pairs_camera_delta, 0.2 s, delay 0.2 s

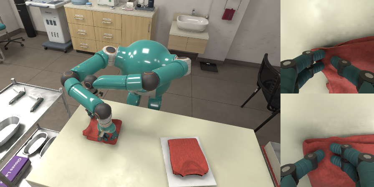R -167 236 886, -3 68 73, -98 -18 13, 8, tips 0 -13 146, 12 12 147, -12 12 147. L -268 133 983, -7 82 57, 87 33 -36, 9, tips 0 14 146, 12 -12 146, -12 -12 146. Base. Camera 1545, 5 -76 -64

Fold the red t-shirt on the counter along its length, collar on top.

R: position x=-1 y=-12 z=-9 rotation rx=+0.0 ry=+0.4 rz=+0.3 grip=+4 thumb thumb_x=+0 thumb_y=-3 thumb_z=+0 index index_x=+0 index_y=+1 index_z=+1 middle middle_x=+0 middle_y=-1 middle_z=+0 | L: position x=+0 y=+2 z=+0 grip=-1 thumb thumb_x=+0 thumb_y=-1 thumb_z=-1 index index_x=+0 index_y=+0 index_z=+0 middle middle_x=+0 middle_y=-1 middle_z=+0 | base forward=+0 left=+0 turn_left=+0.0
